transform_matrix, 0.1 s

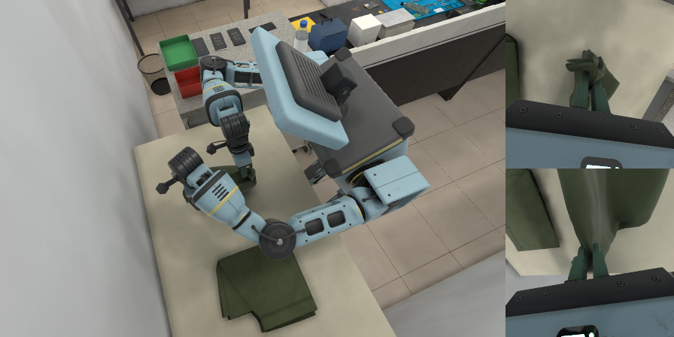R 398 -14 241, 1 21 -98, -1 -98 -21, 11. L 577 -15 246, 10 -15 -98, -2 -99 15, 7. Base. Camera 498 404 1041, -15 -46 -88, -93 36 -3
right matrix: 1.000 -0.007 0.008 0.398 -0.008 -0.977 0.215 -0.014 0.007 -0.215 -0.977 0.241; gripper: 0.011
left matrix: 0.994 -0.023 0.103 0.577 -0.007 -0.989 -0.148 -0.015 0.105 0.146 -0.984 0.246; gripper: 0.007
base: 0.000 0.000 0.000

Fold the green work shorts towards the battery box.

right matrix: 1.000 -0.002 0.000 0.385 -0.002 -0.970 0.245 -0.029 0.000 -0.245 -0.970 0.261; gripper: 0.006
left matrix: 0.994 -0.028 0.104 0.564 -0.010 -0.986 -0.167 -0.031 0.107 0.165 -0.981 0.267; gripper: 0.006
